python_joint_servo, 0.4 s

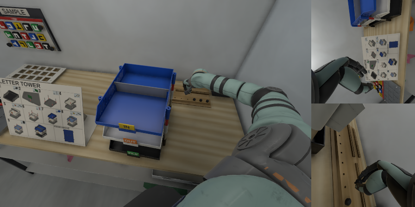R joints 21 70 -33 76 57 -50 39, 481 -575 96, -5 -25 -97, 98 -19 0, 12, tips 13 28 104, 18 53 105, 4 53 105. L joints 68 76 -49 122 81 -79 14, 508 243 396, 55 44 -71, -53 84 11, 28, tips 13 -19 105, 18 -59 106, 3 -59 105. Torso joints 360. Base. Head -34 46. Camera 74 -47 670, 55 -39 -73, -56 -83 2
right.servo_j([0.375, 1.213, -0.573, 1.319, 1.003, -0.872, 0.678])
right.gripper.move(0.012)
right.move_thumb(0.013, 0.028, 0.104)
right.move_index(0.018, 0.053, 0.105)
right.move_middle(0.004, 0.053, 0.105)
left.servo_j([1.184, 1.333, -0.853, 2.131, 1.409, -1.371, 0.251])
left.gripper.move(0.028)
left.move_thumb(0.013, -0.019, 0.105)
left.move_index(0.018, -0.059, 0.106)
left.move_middle(0.003, -0.059, 0.105)
torso.move(0.360)
base.move(0.000, 0.000, 0.000)
head.move(-0.600, 0.800)

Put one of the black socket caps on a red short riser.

right.servo_j([0.455, 1.352, -0.540, 1.494, 1.230, -1.028, 0.611])
right.gripper.move(0.000)
right.move_thumb(0.014, 0.033, 0.103)
right.move_index(0.018, 0.049, 0.104)
right.move_middle(0.004, 0.052, 0.105)
left.move_index(0.018, -0.059, 0.105)
head.move(-0.599, 0.799)
